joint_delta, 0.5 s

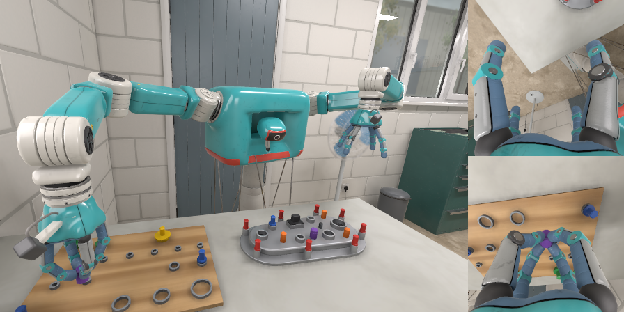R joints 60 88 -73 66 -77 78 -33, 429 -648 966, 0 -1 -100, -92 -39 1, 10, tips 0 -12 122, 12 0 122, 0 12 123, -11 0 122. L joints 89 46 -63 106 -80 99 -11, 412 122 1092, 0 0 -100, 0 -100 0, 126, tips 0 73 123, 73 0 123, 0 -73 123, -73 0 123. Torso joints 478. Base. Camera 812 -593 1253, -83 49 -27, 50 86 4

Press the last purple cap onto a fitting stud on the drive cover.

R566509486725465505723490t500528478i463500466m500460462r538500464 B500500500
